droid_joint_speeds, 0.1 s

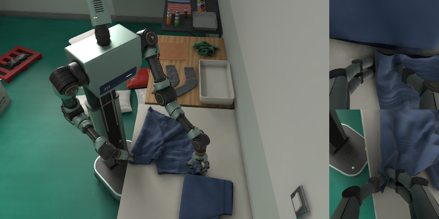R joints -26 -4 111 28 -85 -43, 276 -105 43, 3 51 -86, 77 54 34, 0, tips 0 -4 144, 12 9 146, -12 9 146. L joints 33 -8 43 -3 -69 46, 597 143 18, 12 -7 -99, -75 -66 -4, 41, tips 0 31 145, 12 -28 146, -12 -28 146. Torso joints 832. Base. Camera 960 -511 1336, -47 47 -74, 70 71 1

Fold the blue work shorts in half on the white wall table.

[0.00, 0.00, 0.00, 0.00, 0.00, 0.00, 1.00, 0.000, 0.000, 0.000, 0.000, 0.000, 0.000, 0.000, 0.000, 0.000, 0.00, 0.00, 0.00, 0.00, 0.00, 0.00, 0.74, 0.000, -0.010, 0.000, 0.000, 0.023, 0.003, 0.000, 0.016, -0.003, 0.000, 0.000, 0.000, 0.00]
